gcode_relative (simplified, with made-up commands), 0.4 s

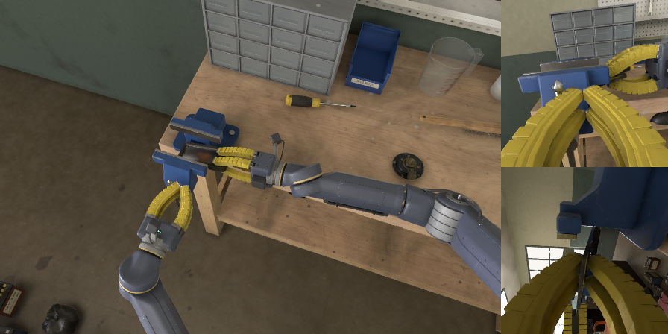R 766 90 89, 67 74 -10, -7 -7 -100, 2. L 722 201 93, 70 -71 7, -71 -70 0, 0. Camera 261 215 1007, 43 -19 -88, -41 -91 -1

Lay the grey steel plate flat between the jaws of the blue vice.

T1 G91 G1 X18.7 Y20.6 Z-18.1 A0.0 B0.0 C0.0 S0.0
T2 G91 G1 X0.0 Y0.0 Z0.0 A0.0 B0.0 C0.0 S0.1
